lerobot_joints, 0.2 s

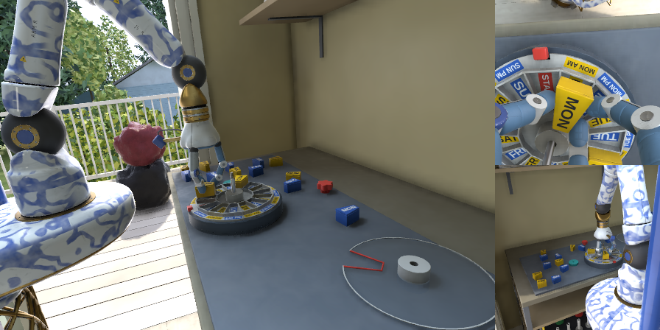R joints 21 13 -11 129 2 38 -69, 353 -182 87, 0 -3 -100, 80 60 -2, 23, tips 0 -29 147, 14 8 145, -11 7 146. Torso joints 489. Base. Camera 44 -767 318, 57 77 -29, 78 -62 -10
{"j1.pos": 20.5, "j2.pos": 13.3, "j3.pos": -11.1, "j4.pos": 128.5, "j5.pos": 1.6, "j6.pos": 37.7, "j7.pos": -69.2, "grip.pos": 16, "thumb_x.pos": 0.0, "thumb_y.pos": -29.0, "thumb_z.pos": 146.7, "index_x.pos": 14.4, "index_y.pos": 8.4, "index_z.pos": 145.4, "middle_x.pos": -10.7, "middle_y.pos": 7.2, "middle_z.pos": 145.9, "t1.pos": 489.4, "forward.pos": 0.0, "left.pos": 0.0, "turn_left.pos": 0.0}

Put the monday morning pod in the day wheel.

{"j1.pos": 20.8, "j2.pos": 14.4, "j3.pos": -10.9, "j4.pos": 129.1, "j5.pos": 2.0, "j6.pos": 36.0, "j7.pos": -69.5, "grip.pos": 6, "thumb_x.pos": 0.0, "thumb_y.pos": -19.3, "thumb_z.pos": 143.2, "index_x.pos": 11.7, "index_y.pos": 2.9, "index_z.pos": 143.6, "middle_x.pos": -7.4, "middle_y.pos": 1.9, "middle_z.pos": 143.7, "t1.pos": 489.4, "forward.pos": 0.0, "left.pos": 0.0, "turn_left.pos": 0.0}
